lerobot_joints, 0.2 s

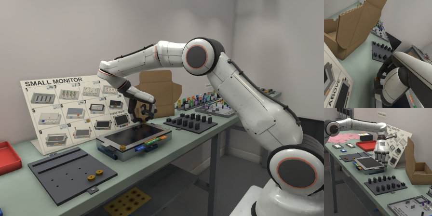R joints -8 39 64 -77 123 81, 678 -51 42, -1 -5 -100, -40 -91 5, 3, tips 25 49 154, 26 83 157, 9 64 89, -14 61 80, -31 59 72. Torso joints 355. Base. Camera 11 531 339, 66 -70 -25, -73 -68 -2
{"j1.pos": -8.1, "j2.pos": 38.7, "j3.pos": 63.8, "j4.pos": -76.6, "j5.pos": 123.0, "j6.pos": 80.6, "grip.pos": 2, "thumb_x.pos": 24.7, "thumb_y.pos": 48.8, "thumb_z.pos": 154.2, "index_x.pos": 25.6, "index_y.pos": 83.2, "index_z.pos": 156.9, "middle_x.pos": 9.1, "middle_y.pos": 63.7, "middle_z.pos": 88.9, "ring_x.pos": -14.4, "ring_y.pos": 61.2, "ring_z.pos": 79.6, "little_x.pos": -31.1, "little_y.pos": 59.1, "little_z.pos": 72.2, "t1.pos": 354.8, "forward.pos": 0.0, "left.pos": 0.0, "turn_left.pos": 0.0}

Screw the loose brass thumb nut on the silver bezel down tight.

{"j1.pos": -6.7, "j2.pos": 46.4, "j3.pos": 51.2, "j4.pos": -85.5, "j5.pos": 142.7, "j6.pos": 75.2, "grip.pos": 0, "thumb_x.pos": 25.2, "thumb_y.pos": 51.3, "thumb_z.pos": 153.2, "index_x.pos": 26.1, "index_y.pos": 79.8, "index_z.pos": 155.4, "middle_x.pos": 9.1, "middle_y.pos": 63.3, "middle_z.pos": 89.1, "ring_x.pos": -14.6, "ring_y.pos": 61.6, "ring_z.pos": 79.0, "little_x.pos": -30.4, "little_y.pos": 58.6, "little_z.pos": 72.8, "t1.pos": 354.8, "forward.pos": 0.0, "left.pos": 0.0, "turn_left.pos": 0.0}
